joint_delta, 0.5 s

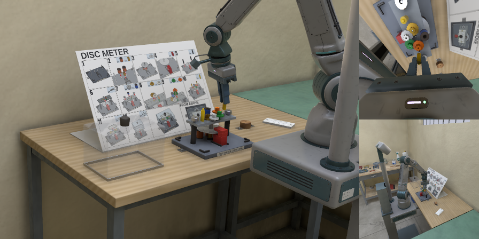R joints -54 17 -34 126 0 47 -55, 402 110 151, -5 -20 -98, 97 -26 0, 11. Torso joints 557. Base. Camera -815 1323 631, 73 -61 -31, -63 -78 5

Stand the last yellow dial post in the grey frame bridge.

R507511505505508484494497 B500500500
